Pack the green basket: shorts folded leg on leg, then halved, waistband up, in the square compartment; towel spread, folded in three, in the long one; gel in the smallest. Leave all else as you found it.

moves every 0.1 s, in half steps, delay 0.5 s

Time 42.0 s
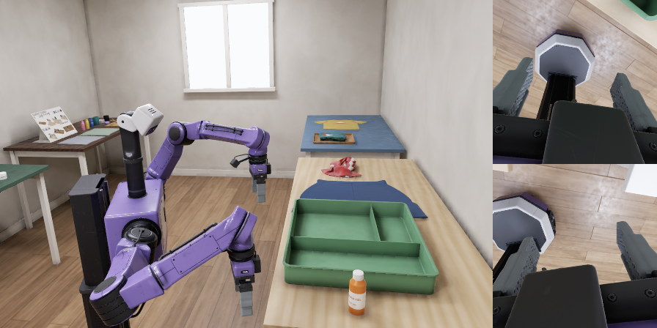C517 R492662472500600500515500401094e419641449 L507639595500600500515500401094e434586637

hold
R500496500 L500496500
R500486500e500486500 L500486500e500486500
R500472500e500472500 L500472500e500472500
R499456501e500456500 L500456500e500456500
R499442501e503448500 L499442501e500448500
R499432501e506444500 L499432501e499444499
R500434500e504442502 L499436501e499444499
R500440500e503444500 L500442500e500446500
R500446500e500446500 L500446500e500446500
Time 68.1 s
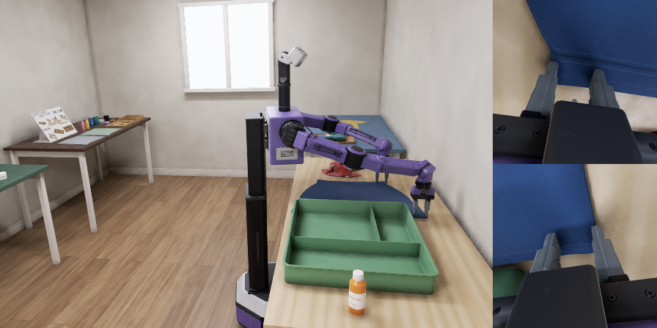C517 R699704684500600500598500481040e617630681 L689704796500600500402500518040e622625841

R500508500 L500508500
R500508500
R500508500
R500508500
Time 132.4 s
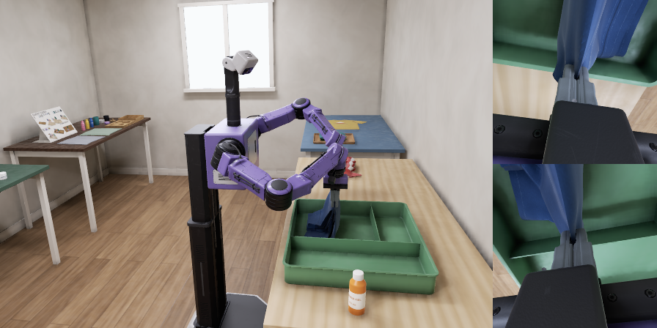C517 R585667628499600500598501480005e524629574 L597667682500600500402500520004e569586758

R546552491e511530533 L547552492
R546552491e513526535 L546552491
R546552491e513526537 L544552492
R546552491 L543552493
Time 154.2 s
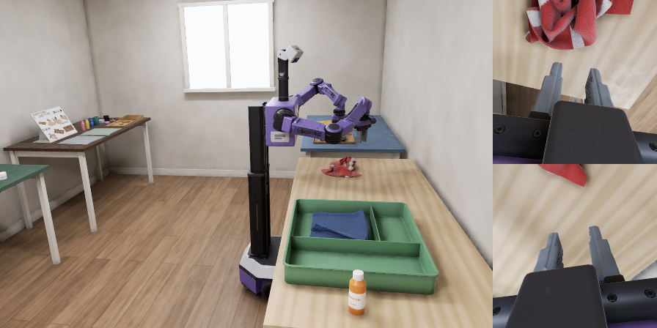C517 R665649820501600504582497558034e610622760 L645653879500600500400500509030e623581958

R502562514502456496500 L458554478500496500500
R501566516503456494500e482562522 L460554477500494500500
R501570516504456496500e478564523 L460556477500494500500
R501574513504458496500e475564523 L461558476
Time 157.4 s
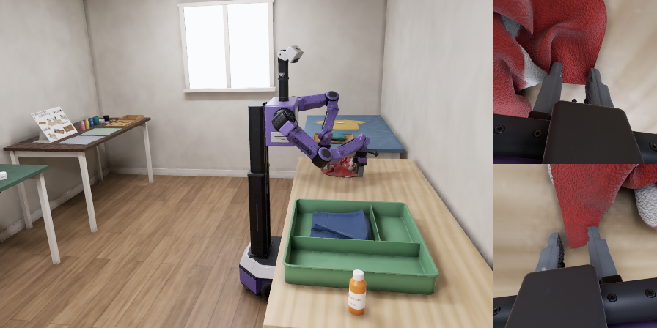C517 R666704829499599513493487599031e598657774 L621704865500600500400500496030e642601930

R499504501 L500504500
R499506501 L500506500
R500506500 L500506500
R500508500 L500506500
R500508500 L500506500
L499506501
R500504500 L499506501
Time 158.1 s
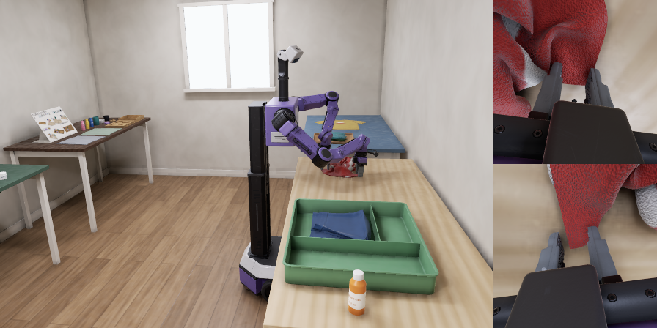C517 R666704829499599513493487599031e598657774 L621705865500600500400500496030e642602930

R500504500
hold
R500504500
R500504500
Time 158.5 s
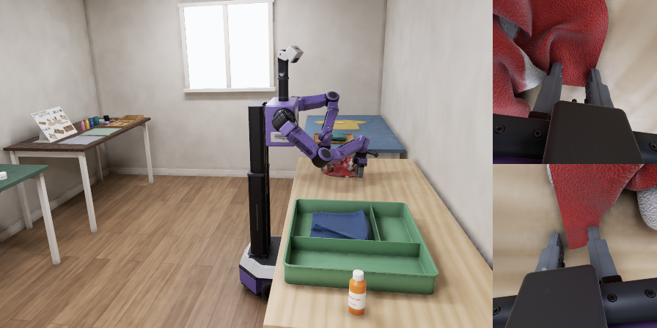C517 R666705829499599513493487599031e598657774 L621706865500600500400500496030e642602930

R500506500
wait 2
R500504500500500500496 L500506500501500501495
R500504503 L501504501
R500506503500500500494 L504504502501500501495
R500506506
R500506506499500501495 L506506500500500500496
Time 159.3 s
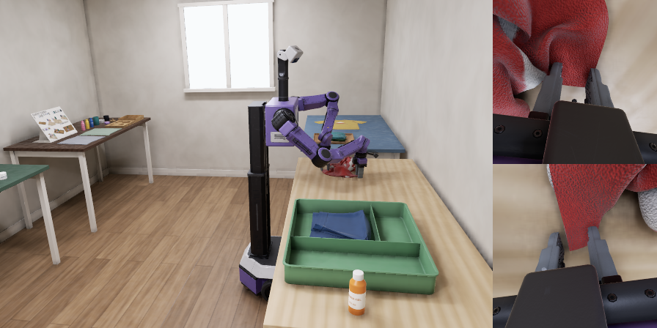C517 R666706829499599513493487599031e598657774 L621706865501600500400501496030e642602930

R501504507 L507506502
R501504507500500500494 L507504502500500500494
R501504507 L508504500
R500506508500500500493 L508506500500500500493
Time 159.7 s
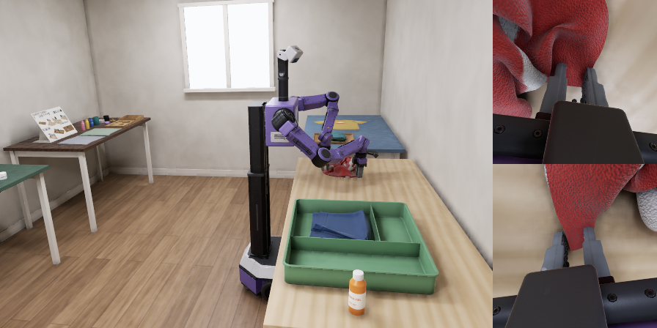C517 R666706830499599513493487599022e598657774 L621706865500600500400500496022e642602930

R500506511500500500493 L511506500500500500494
R498506513 L513504502500500500495
L513504502
hold
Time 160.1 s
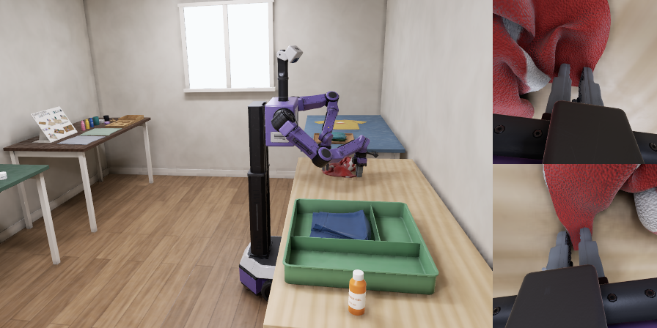C517 R666706831499599513493487599014e598657775 L621706865500600500400500496013e642602930

R501506504 L507506502
R500504503
hold
hold
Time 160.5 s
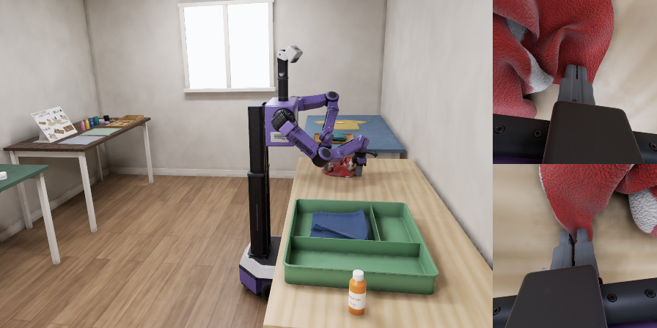C517 R666706832499599513493487599007e599657775 L622706865500600500400500496000e642602930

R501506501
hold
hold
L501496501
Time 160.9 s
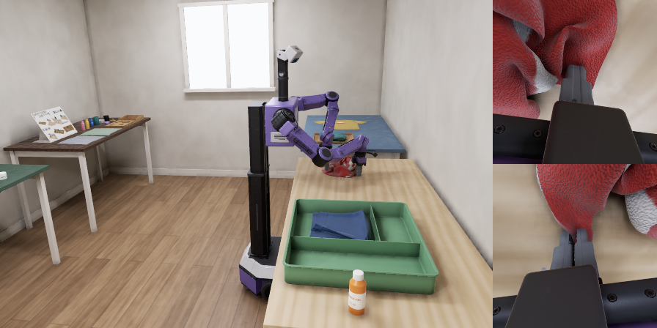C517 R665706833499599513493487599006e599657775 L623706865500600500400500496000e642602930

L501492501500500497524
L496490501500500494500
L489492500500500492540
L483494499500500492522
L480498499500502492500
L486504499
L489508500500500497500
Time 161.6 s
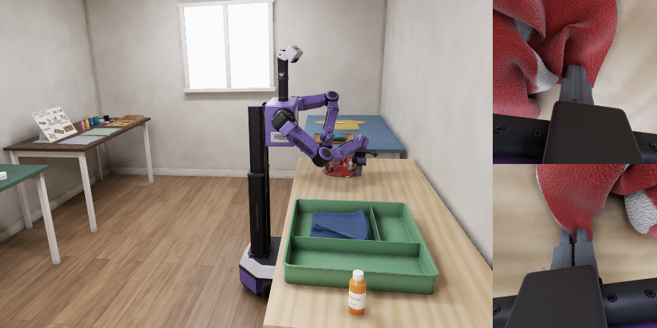C517 R665706833499599513493487599006e599657775 L623705865501600500400501496002e642601930

L494510500
L497508500
L500506500
hold
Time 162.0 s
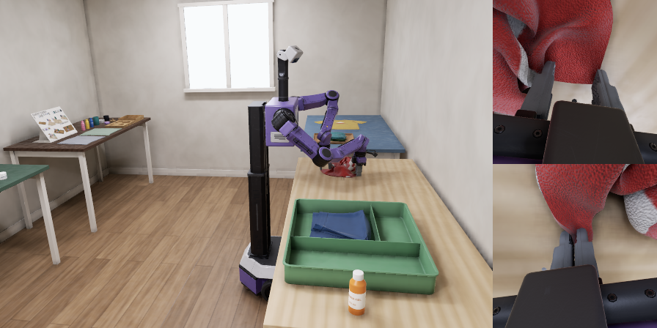C517 R666706833499599513493487599006e599657775 L621704865505600500400505496046e642600928

hold
hold
L500502500
L500504500
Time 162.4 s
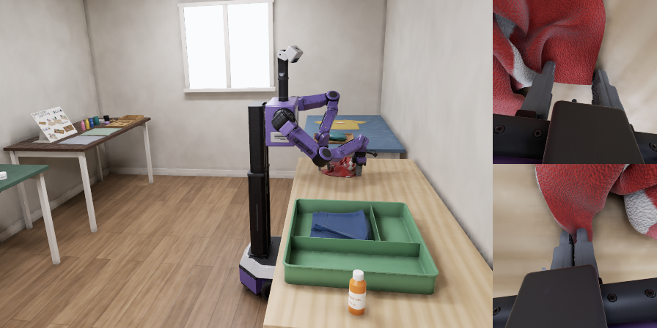C517 R666706833499599513493487599006e599657775 L619706865507600500400507497046e642601927

hold
hold
L501504501
hold
L501506501
hold
hold
L500504500
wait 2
L501504501501500499494
L503504500500500497500
L506504500500500497490
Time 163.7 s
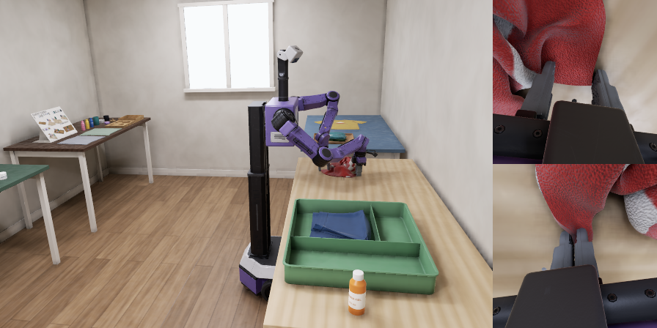C517 R666706833499599513493487599006e599657775 L619706865507600500400507496046e643601927

L508504500499500496500
L510504502500500494493
L511506500500500494500
L510504502500500494494
L511504500500500494500
L510504502500500494494
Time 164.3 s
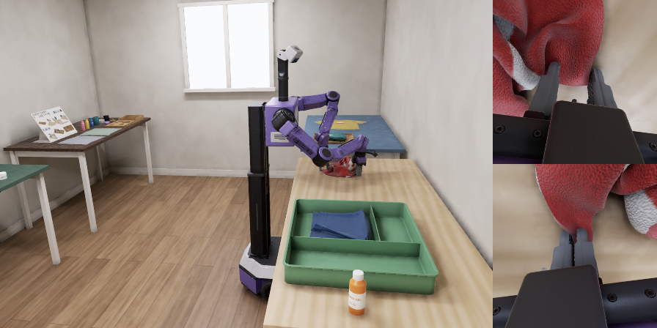C517 R665705833499599513493487599006e599657775 L619706865507600501400507496036e643601926

L511504500500502494500
L510504502500500494495
L511506500500500494500
L510504502500500494493
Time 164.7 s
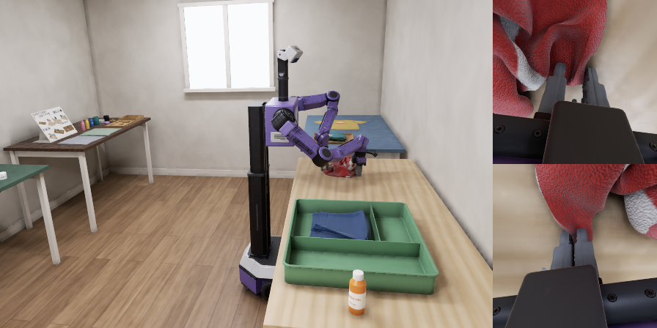C517 R665705833499599513493487599006e599657775 L620706865510600500401510496024e643601926

L513504502502500496493
L515504502
hold
hold
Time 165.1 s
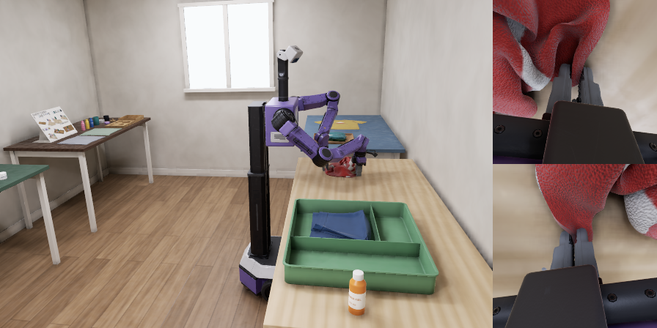C517 R666706833499599513493487599006e599657775 L622706865513599500401513497013e643600925

L506504500500500500490
L504504502
hold
hold
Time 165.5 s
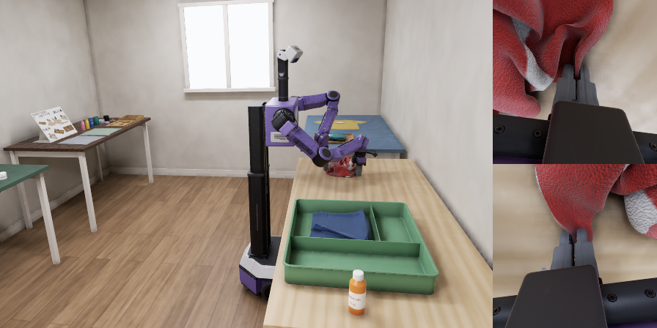C517 R665705833499599513493487599006e599657775 L623706865515599501401515496006e643600924

hold
R500502500 L503500500
R500488500e499484501 L503488500e501486501
R500470500e499464501 L503468500e501466501
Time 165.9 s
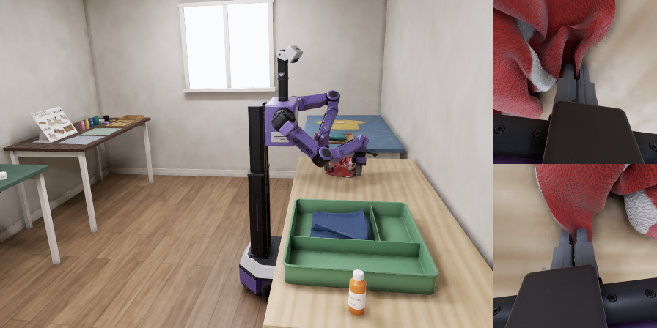C517 R666705833499599513493487599006e599657775 L624706865515599501401515496005e643600924

R500448500e501446501 L503448500e500446503
R500436500500500500495e503440497 L500436500e498436504
R500434500e503442497 L499436501e498436504
R500440500e501444499 L499440501e499442501
R500456500e497448503 L500456500e501454499
R500474500 L500474500e502474496
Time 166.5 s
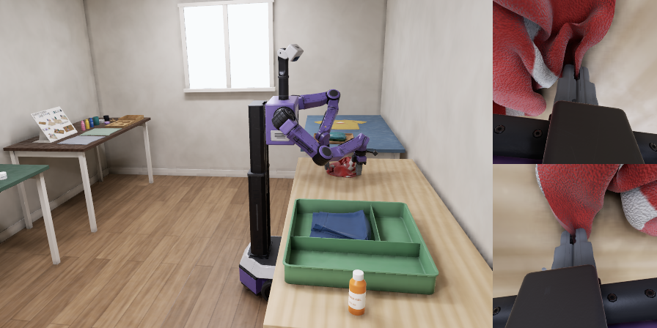C517 R666703833499599513493487599004e599655775 L624703865515599501401515496005e643598925

Le502488496
hold
hold
hold
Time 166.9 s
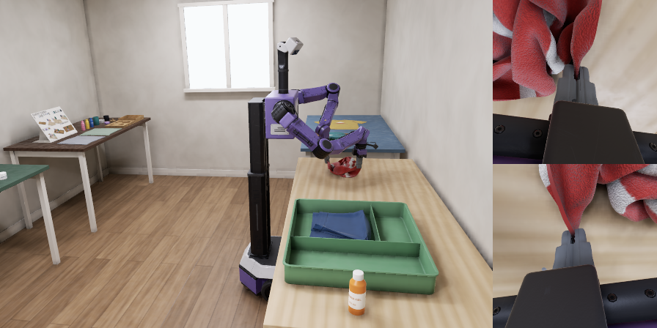C517 R666692833499599513493487599003e599645775 L624693865515599501401515496005e642588925

R499490496500506500500 L501490501499502499500
R498482491500514500500 L503478506
R495466486501524499500 L507462510497504497500
R494454481503532500500e493496471 L509452513499504496500
R491446478504538499500e491494467 L514446515499504496500
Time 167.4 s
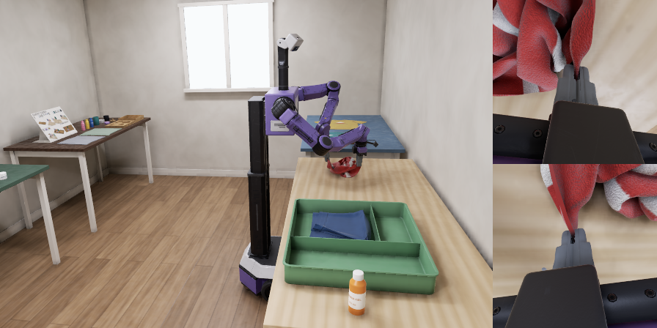C517 R666690833499599513493487599003e599641776 L624691865515599501401515496005e643584925

R490444477506540500500e491492467 L514444515502504496500
R490444477504540499500e496478457 L515444516502506496500
R490444477504540499500e501468450 L514444515502506496500
R488444478504540499500 L516444515500506497500
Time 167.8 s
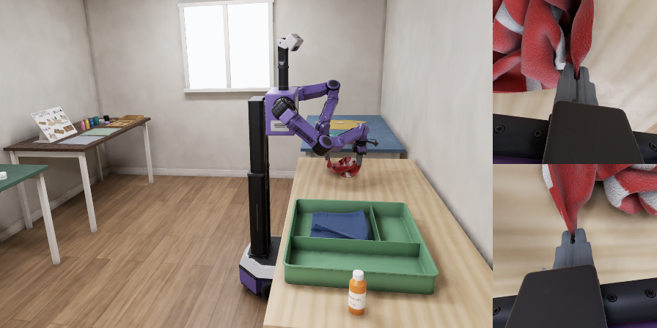C517 R665688832500599513499487599003e599640774 L625688866516599500401516497005e642582926

R485444478506538500500 L518444513500504497500
R485442478506538500500 L518444513500504497500e474468540
R485442478504538499500 L518444513500504494500e473472538
R487444480504540499500 L519444512500506494500e471474540
